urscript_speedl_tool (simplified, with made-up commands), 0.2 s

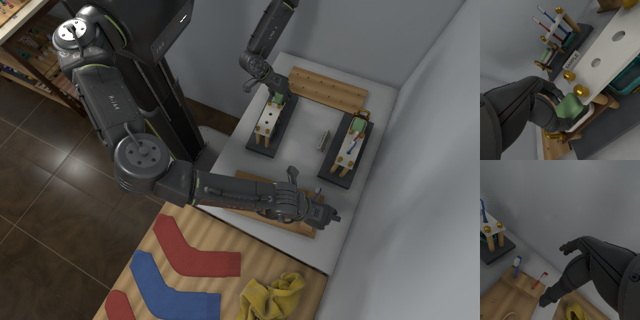R 151 740 165, 7 98 21, 95 0 -33, 81, tips 12 -10 103, 20 90 104, 6 89 105, -8 34 55, -18 33 50. L 86 860 634, 10 97 21, -91 1 41, 33, tips 13 -16 105, 20 -61 105, 5 -60 105, -8 -36 47, -19 -35 42. Base. Camera 978, -7 92 40, 100 8 0

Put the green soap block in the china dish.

right: speedl(in_tool([0.000, 0.000, 0.000, 0.00, 0.00, 0.00]), a=5)
right: rq_move(0)
right: set_thumb([0.000, 0.000, 0.000])
right: set_index([0.000, 0.000, 0.000])
right: set_middle([0.000, 0.000, 0.000])
right: set_ring([0.000, 0.000, 0.000])
right: set_little([0.000, 0.000, 0.000])
left: speedl(in_tool([0.006, 0.000, 0.022, 0.00, 0.00, 0.00]), a=5)
left: rq_move(200)
left: set_thumb([0.000, 0.000, 0.000])
left: set_index([0.000, 0.000, 0.000])
left: set_middle([0.000, 0.000, 0.000])
left: set_ring([0.000, 0.000, 0.000])
left: set_little([0.000, 0.000, 0.000])
set_base([0.000, 0.000, 0.00])
